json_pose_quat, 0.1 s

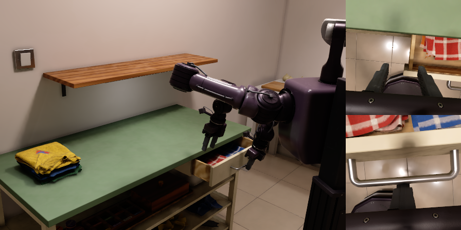R 443 74 692, 24 18 -95, 58 -82 0, 0. L 388 311 841, 14 18 -97, 58 -81 -7, 51. Base. Camera -992 791 1492, 92 -21 -33, -20 -98 4
{"right": {"position": [0.443, 0.074, 0.692], "rotation": [0.048, -0.942, -0.300, -0.144], "gripper": 0.000}, "left": {"position": [0.388, 0.311, 0.841], "rotation": [0.065, -0.947, -0.301, -0.096], "gripper": 0.051}, "base": [0.000, 0.000, 0.000]}

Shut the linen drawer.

{"right": {"position": [0.463, 0.088, 0.693], "rotation": [0.049, -0.940, -0.299, -0.157]}}
